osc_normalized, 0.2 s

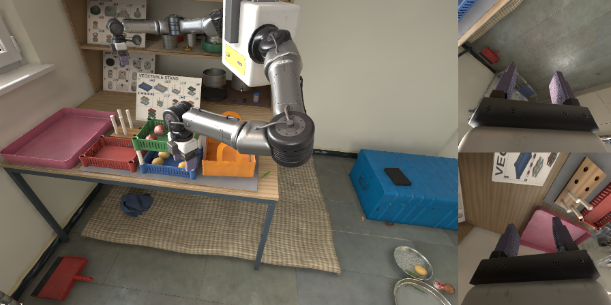R 524 -566 370, 0 0 -100, -14 99 0, 60. L 394 310 295, 0 0 -100, -34 94 0, 61. Base. Camera 496 896 813, -32 -70 -63, -92 38 4

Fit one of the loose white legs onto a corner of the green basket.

[-0.004, -0.001, -0.127, 0.000, 0.000, 0.000, -0.28, -0.004, 0.000, -0.122, 0.000, 0.000, 0.000, -0.31, 0.000, 0.000, 0.000]
